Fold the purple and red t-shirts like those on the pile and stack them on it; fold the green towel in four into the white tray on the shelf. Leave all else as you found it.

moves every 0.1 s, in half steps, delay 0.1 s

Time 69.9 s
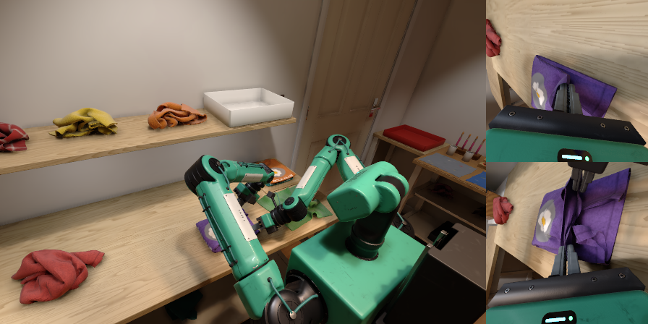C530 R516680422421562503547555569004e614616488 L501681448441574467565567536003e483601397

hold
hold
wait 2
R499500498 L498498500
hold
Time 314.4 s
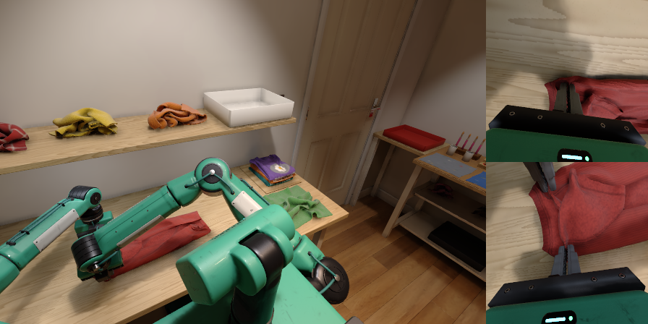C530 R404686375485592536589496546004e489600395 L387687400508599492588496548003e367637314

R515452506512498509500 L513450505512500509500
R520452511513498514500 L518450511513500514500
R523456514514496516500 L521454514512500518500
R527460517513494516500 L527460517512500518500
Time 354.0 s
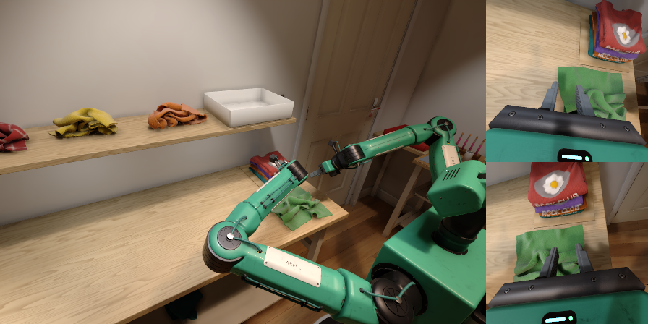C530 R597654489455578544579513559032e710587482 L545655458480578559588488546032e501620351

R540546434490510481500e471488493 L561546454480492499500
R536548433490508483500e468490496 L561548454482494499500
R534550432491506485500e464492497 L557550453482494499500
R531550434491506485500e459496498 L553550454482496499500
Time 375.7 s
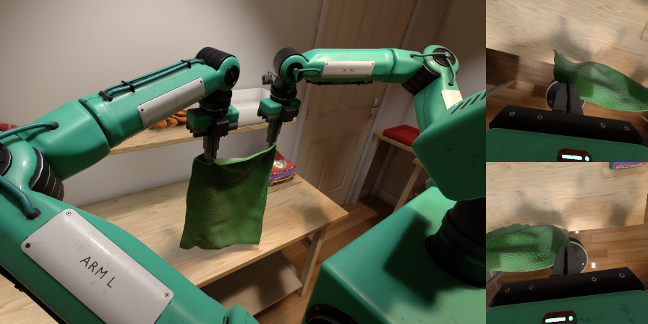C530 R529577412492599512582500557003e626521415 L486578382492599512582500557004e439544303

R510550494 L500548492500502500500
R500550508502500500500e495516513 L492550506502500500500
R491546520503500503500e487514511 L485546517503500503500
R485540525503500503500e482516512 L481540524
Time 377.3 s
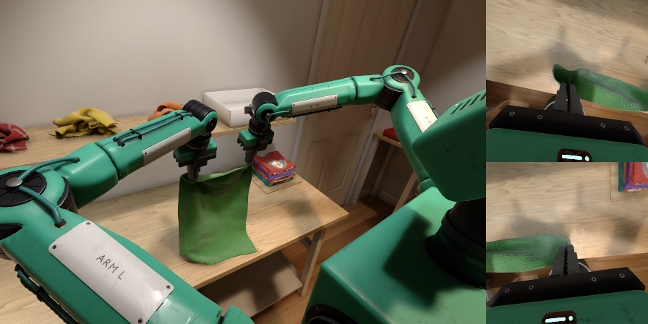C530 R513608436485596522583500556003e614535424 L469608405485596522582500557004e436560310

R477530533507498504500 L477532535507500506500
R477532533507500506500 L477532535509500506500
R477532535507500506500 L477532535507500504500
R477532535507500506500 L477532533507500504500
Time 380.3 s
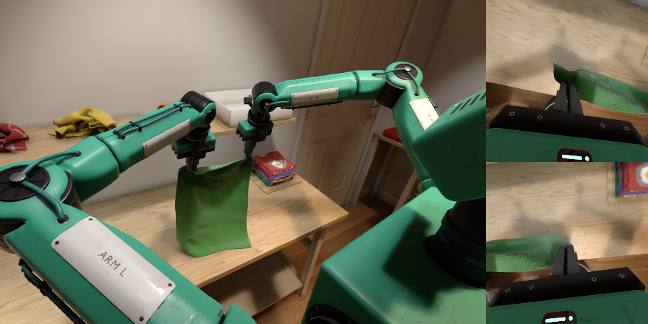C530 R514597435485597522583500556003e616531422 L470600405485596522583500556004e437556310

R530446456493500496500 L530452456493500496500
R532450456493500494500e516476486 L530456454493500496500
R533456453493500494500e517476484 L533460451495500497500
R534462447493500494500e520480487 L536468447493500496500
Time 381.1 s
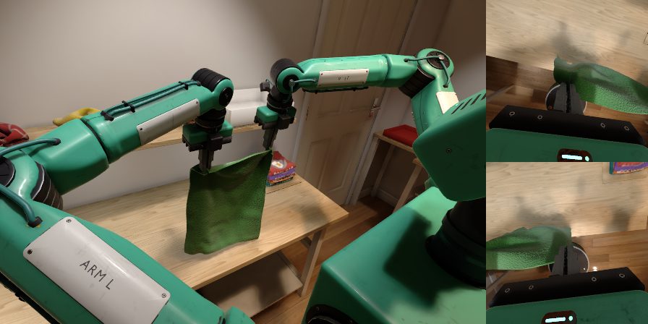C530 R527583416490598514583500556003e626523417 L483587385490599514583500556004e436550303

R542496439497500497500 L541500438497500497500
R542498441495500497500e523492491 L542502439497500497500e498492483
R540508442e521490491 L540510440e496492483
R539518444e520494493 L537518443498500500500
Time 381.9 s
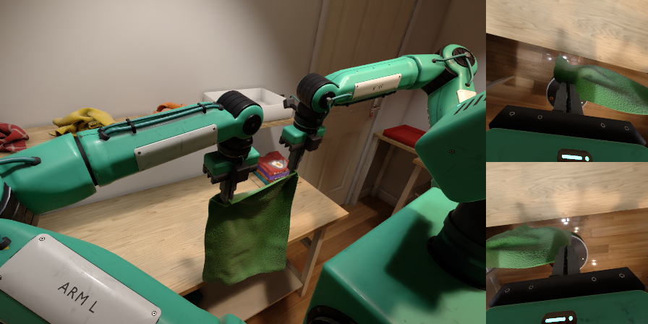C530 R543589393492599511583500556003e635521414 L499594363492599512583500556004e434549296

R505560495 L503562495
R503550497 L503548497
R503528497 L503526497
L503508497
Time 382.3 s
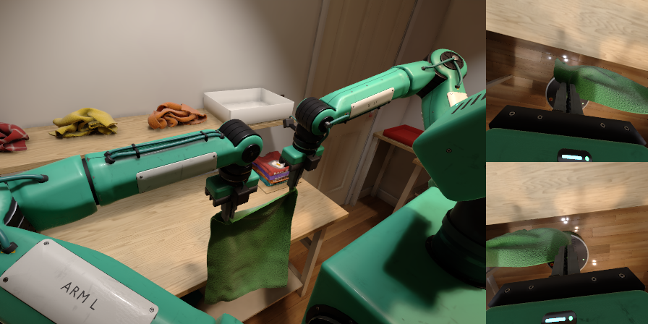C530 R544601392492599511583500556003e633524417 L499607362492599511583500556004e432555297

hold
hold
hold
hold
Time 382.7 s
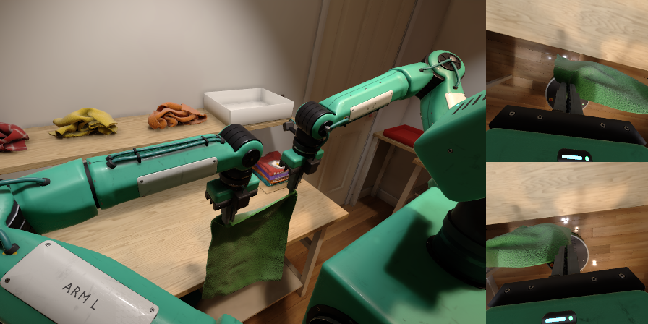C530 R544603392492599511583500556003e632524417 L500608361492599512583500556004e432556297

R500514498 L500514500
R500530500 L500530500
R499544504e483512510 L497544503e497520505
R494548507 L494546509
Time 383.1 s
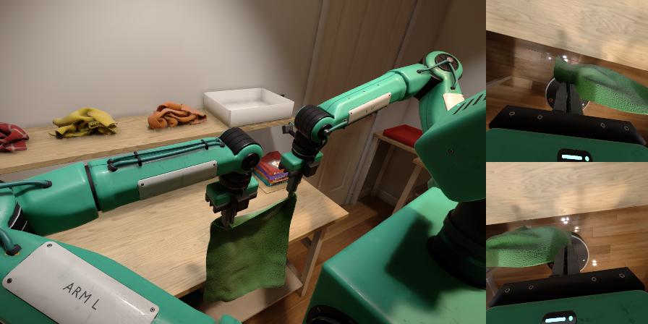C530 R544606392492599511583500556003e631525418 L499611362492599512583500556004e432558298

R489544518502500500500 L489542518
R480534528 L483534527502500500500
R477524535501500502500 L477526535
R474516539503498503500e483514510 L473518541503500503500
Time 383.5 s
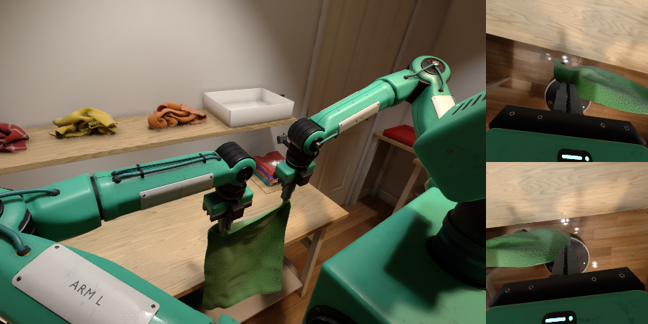C530 R541615396492599512583500556003e627529421 L497621366492599512583500556004e431562300

R473510543e483510508 L473510543503500503500
R471504542503500503500 L471502542505500503500
R471502542505500503500 L470500544
R470502544505500503500 L470502544505500503500
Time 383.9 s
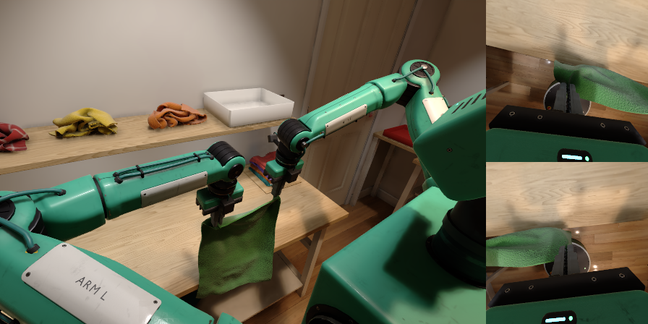C530 R535618405491599513582500557003e624531423 L491623375491599514583500556004e431565302

R470500544503500503500 L470502544505500503500
R470500544503500503500 L470500544505500503500e505498512
R470500544505500503500e481506503 L472498545505500503500
R472500545507500504500 L472498545505500503500
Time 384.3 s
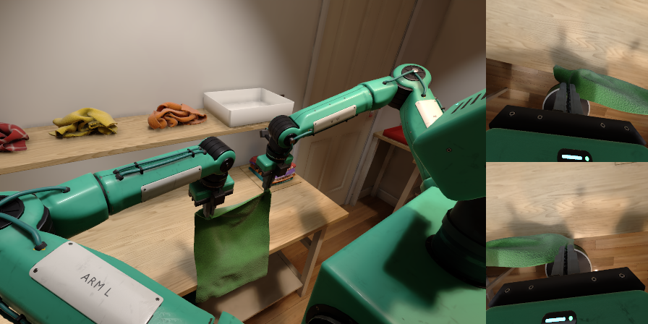C530 R528618414489598516583501556003e621534424 L484624384489598516583500556004e432566304

R470500544507500504500 L470500544505500503500
R470502544505500503500 L470502544505500503500
R470500544505500503500 L472500545507500504500
R470500544505500503500 L472500545507500504500
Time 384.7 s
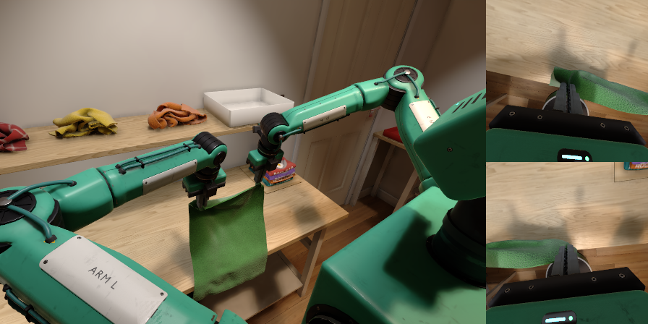C530 R522619424487597520583500556003e617536425 L477625394487597519583500556004e433566307

R471500542505500503500e477512502 L470500544505500503500
R470500544507498504500e477510502 L470500544505500503500
R470502544507500506500e477512502 L470500544507500504500
R470502544507500506500 L470500544507500506500
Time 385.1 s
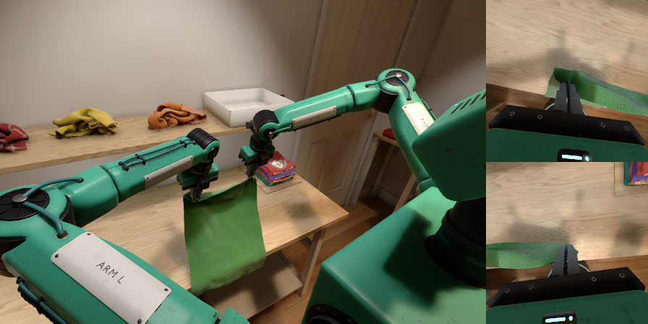C530 R514619435484596524582500557003e612539426 L470625405484596523583500556004e434568311

R470502544505500503500 L470504544507500506500
R470502544505500503500 L472502546507500504500e511502521
R470504544507500504500 L472504545507500504500
R471504542507498504500 L471502542507500504500
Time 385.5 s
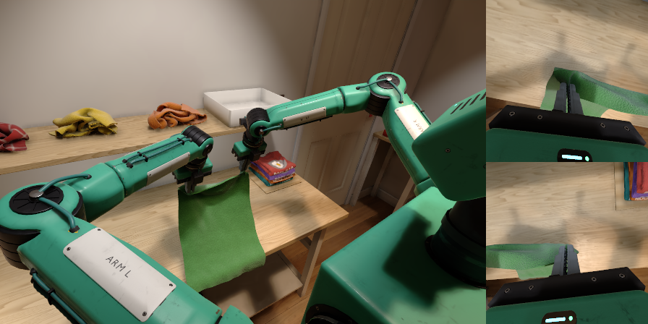C530 R508620443482595527583500556003e608541427 L464626413482594527583500557004e436569314

R474502537505500503500 L474502537505500503500
R480502530505500503500 L479502532503500503500
R490500516 L489500518503500503500
R497498505
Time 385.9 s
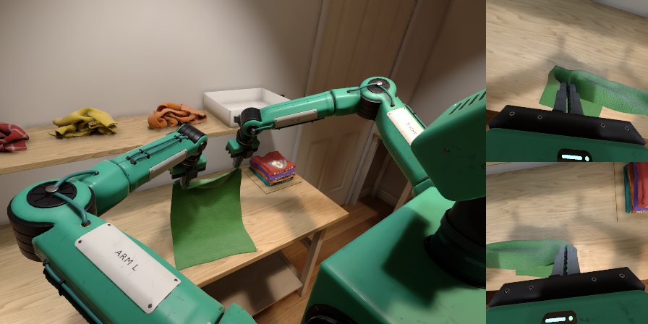C530 R503621452480593530583500556003e604544427 L458627422479593530582500557004e438570318

hold
hold
hold
hold
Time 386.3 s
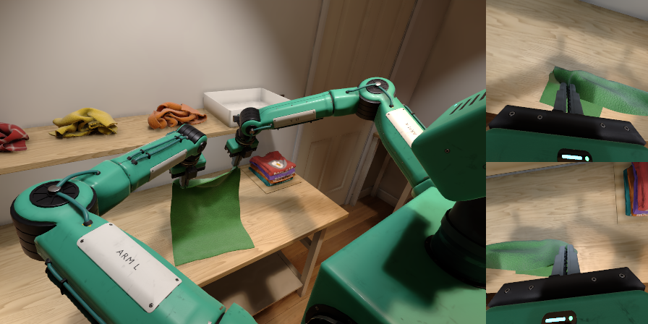C530 R502621453479593531583500556003e603545427 L458627422479593531583500556004e438571318

hold
R504512491500504500500 L500510498500504500500
R504528484500506500500 L499524496500508500500
R505542479500508500500e482508499 L496536493500510500500
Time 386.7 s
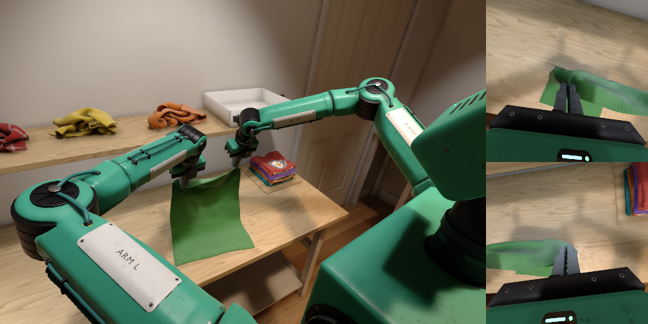C530 R502622452479593531583500556003e603545427 L458628422479593531583500556004e438571318

R506546477500512500500 L494542492500510500500
R507546471500512500500 L494542492500512500500
R508546469500512500500 L494540490502514500500
R508542467502512500500 L497536489502512500500e492520490
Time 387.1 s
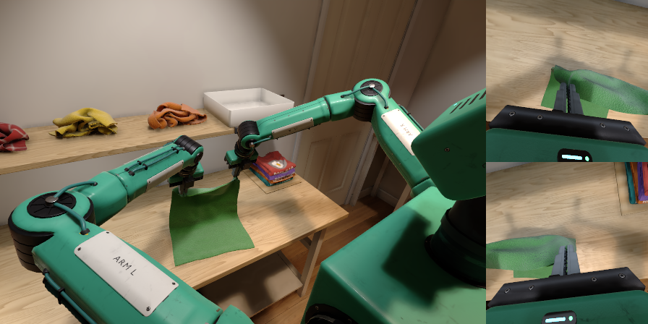C530 R503632448482593532587500549003e600546427 L457637421481593532587500549004e436576317

R509540463502512500500 L498534485502510500500e494516492
R512538460500510500500e486522505 L501532480502510500500e491516485
R513536458500508500500e493532511 L503530474502510500500
R515536456501508502500e492530508 L508528469500510500500
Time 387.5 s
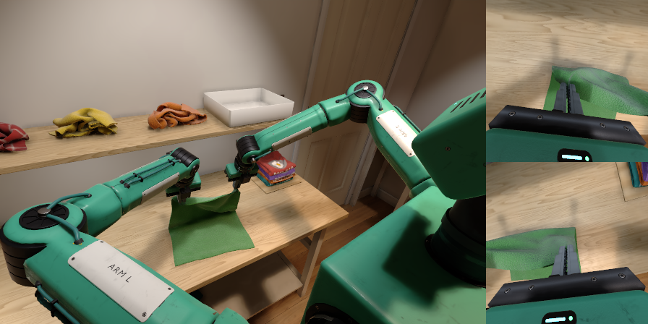C530 R504641440484593534591500542003e597548427 L456644418484592535591500542004e434579313

R513534456501508502500e485518502 L510526468500508500500
R513534458502508500500 L510530468502506500500
R512536462502506500500 L508532469504506501500
R514538462504504501500 L508534469
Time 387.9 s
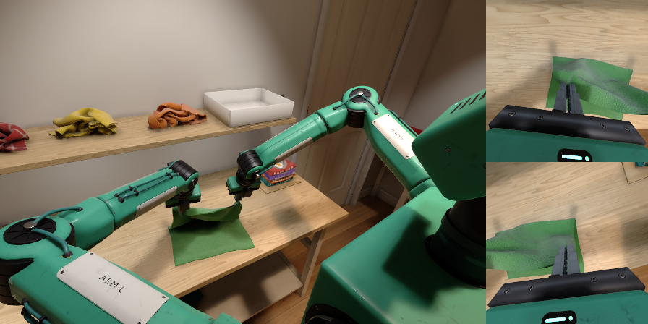C530 R507649432485592536593500537003e594552428 L457651412485592536593500537004e431582308

R514540462 L512536468502504500500
R513540464502502500500 L515536467504504501500
R515542467502504500500e484538506 L512536468
R513542466504502501500e491552512 L510540469502502500500
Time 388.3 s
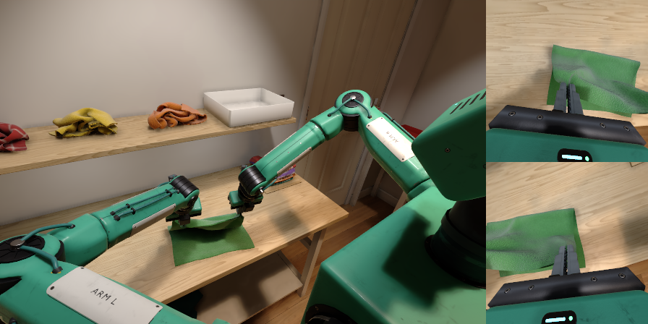C530 R509658424486591538594500535003e591555427 L459659406486591539594500534004e429586303

R512544468e489550510 L512544470502502500500
R512544470501502502500 L512544470
R513544472502502500500 L511544472502500500500
R511540474502500500500 L510540476502500500500e500520494
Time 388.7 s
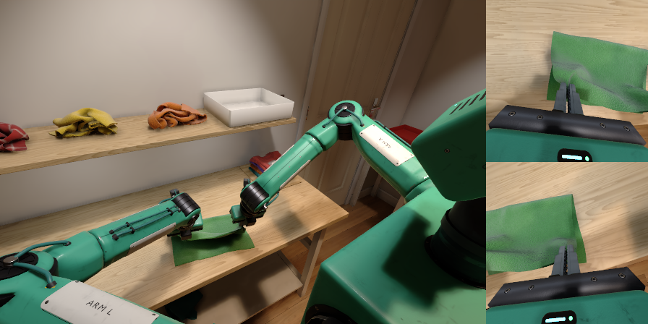C530 R511667418485591540594500534003e588564429 L461668400486591540594500534004e428591299

R509534482 L509534480502500500500e500512498
R507518489 L507518489e500510498
R505506497 Le501506502
hold
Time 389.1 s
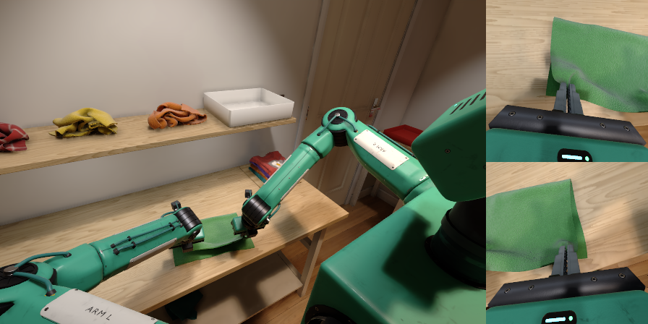C530 R513674414485590541594500534003e585569429 L463675396486590541594500534004e428594297

hold
hold
R503506495 L501506494
R504514491 L503514488
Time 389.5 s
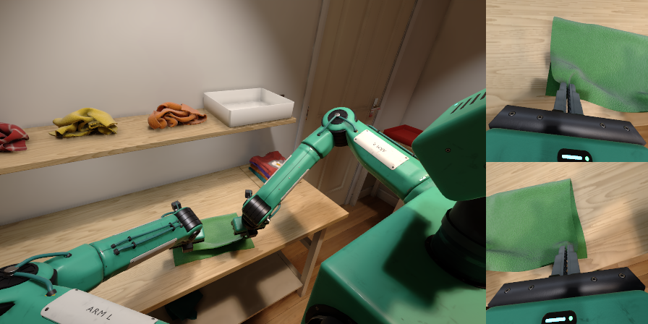C530 R513674414485590541594500534003e585569429 L463675396486590541594500534004e428594297

R507522487e497536503 L503524486
R508526485e506552510 L503526486
R509530488e504548507 L503528486
R508528492e496532501 L503526488
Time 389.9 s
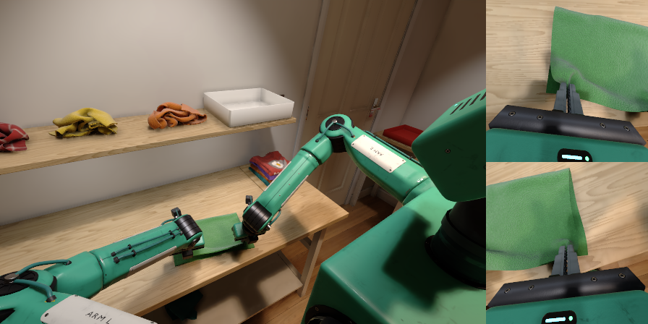C530 R514680411486590541594500534003e585575430 L463680393486590541594500534004e427597296

R508526492e498522501 L502526490
R506518493e494520499 L501518494
R505512495 L501512494
hold
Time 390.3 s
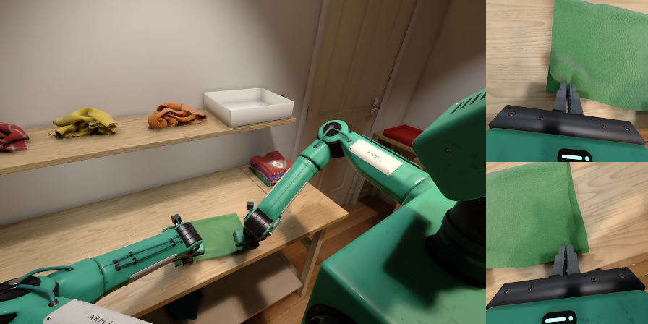C530 R515685410485590541594500534003e585580430 L463686391486590541594499534004e428600295

L502498499
hold
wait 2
R504500501502500500510 L500498500500500502510
R508500502 L498498500500500502509
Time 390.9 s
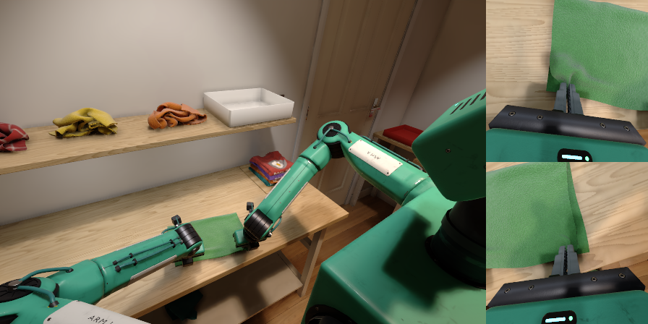C530 R515685410485590541594500534003e585580430 L463686391486590541594499534004e428600295

R510500501500500500500 L497498497
R510498502500500500508 L497498497500500500508
R510498502 L497498497
R510498502500500500508 L497498497500500500509
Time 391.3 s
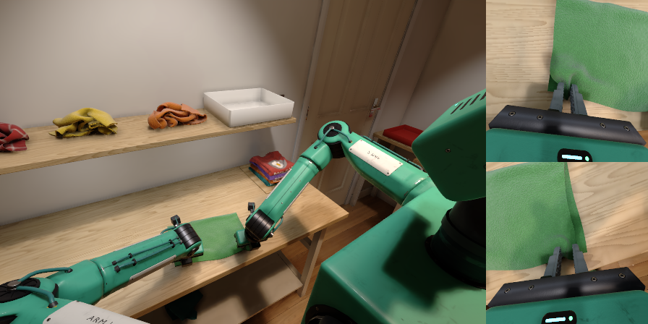C530 R516685410485590541594500534021e586580430 L462686391485590541594500534019e428600295

R512500503 L497498497
R512500501500500500505 L499498498502500500506
R510500501 L499498498
R508496500500500500504 L499498498500500500504
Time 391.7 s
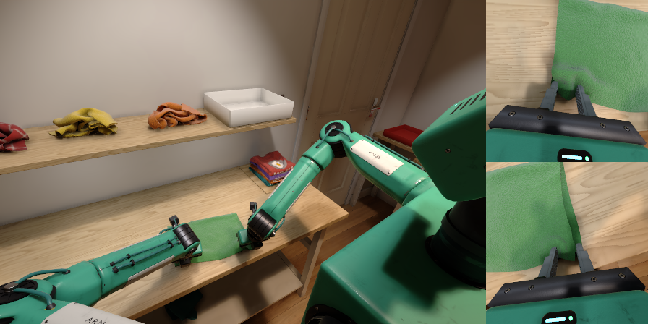C530 R518685411485590541594500534034e587580431 L461686391485590541594500534034e427600294

R510490501498500500500 L495490497498500500500
R513480499496500499500 L491480494496500499500
R511470497492500498500 L496468491492500498500
R508462492490500498500 L503462488490500498500
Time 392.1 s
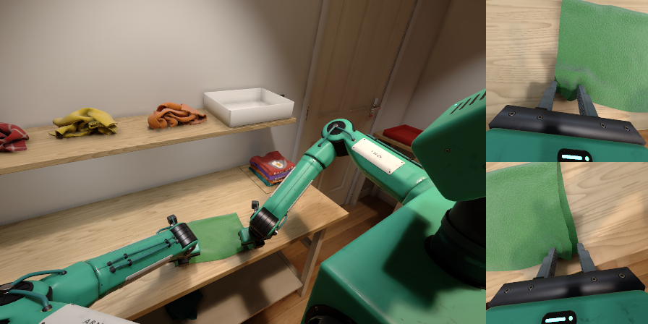C530 R520684411485590540594500534038e589578432 L459684390486590540594500534038e427599293

R506458491490500498500 L507458489490500498500
R504460491489500495500 L507458489489500495500e500470508
R502460492489502495500 L508458494489500495500
R498460491489502495500 L510460494488500497500
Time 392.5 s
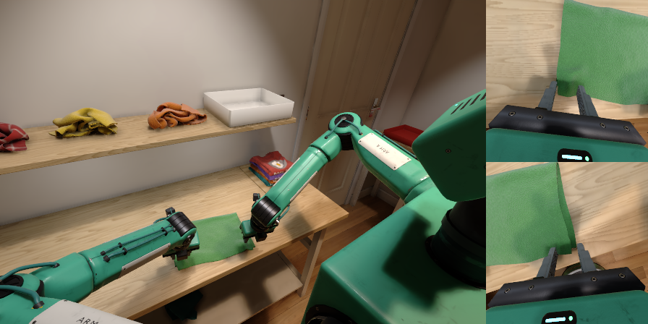C530 R521676410488593533594500534038e594573433 L460676388488593534594500534038e426593292

R498462491490500498500 L510464494488500497500
R498470491492500498500 L509470496490500498500
R500482494494500499500 L507482498
hold
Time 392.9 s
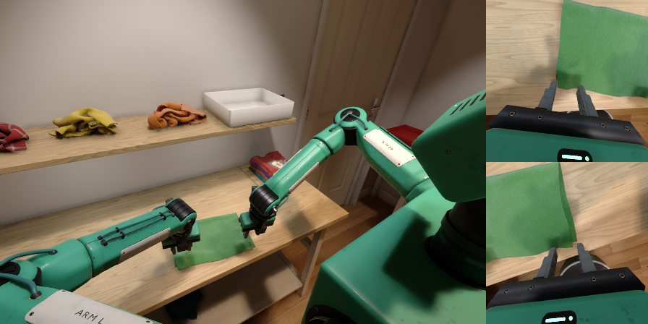C530 R520668408490596527594501534038e596569433 L462669387490596526594500534038e426588294

hold
hold
B503502500
B512506500
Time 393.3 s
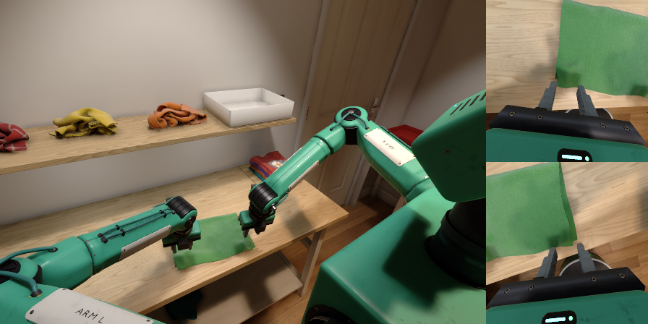C530 R520668408490596525594500534038e596568433 L462668387490596526594500534038e426588294

B525512499
B537518498
B544522498
B546522498
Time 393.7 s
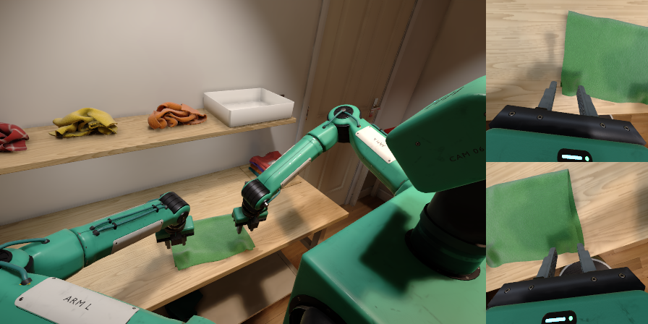C530 R512667413490596525594501534038e588569438 L454668392490596526594500534038e418588300

B544521498
B536518498
B525512499
B512505500
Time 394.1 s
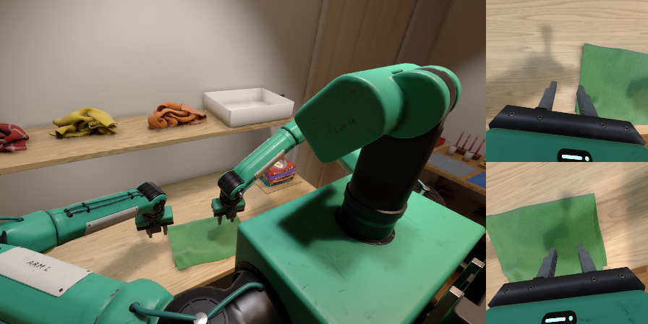C530 R494668423491596525594500533038e571568447 L436669403491596526594500533038e400588310

hold
hold
hold
hold
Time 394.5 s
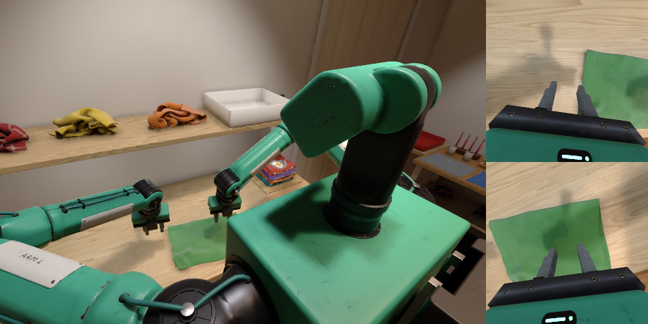C530 R493667425490596526594501533038e569568449 L434668404490596526594500533038e397588312

hold
hold
hold
R494500509496500499500 L520496485
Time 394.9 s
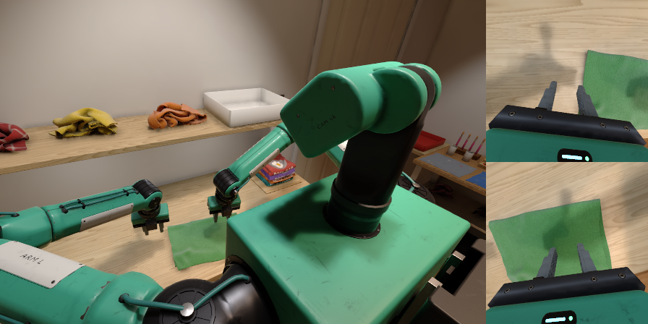C530 R492668425491596525594500533038e568568449 L433669405491596526594500533038e397588312

R482502520490500498503 L537498470502500500503
R472504530487500495500 L553500462504500501500
R469506531485498494505 L562500460504498501505
R467508531483498494500 L567500463504498501500e503504511
